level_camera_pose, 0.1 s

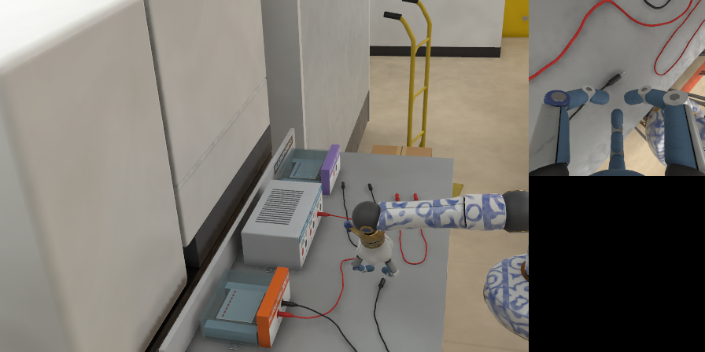R 228 1026 1395, 18 89 43, 97 -24 7, 24, tips 0 -21 133, 17 10 133, -17 10 133. Base. Camera 1109, -3 47 88, 100 7 0
R557756599518589543597476507024t500500500i500500500m500500500 B500500500

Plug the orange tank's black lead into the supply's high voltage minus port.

R558765600518589543597477507025t500501500
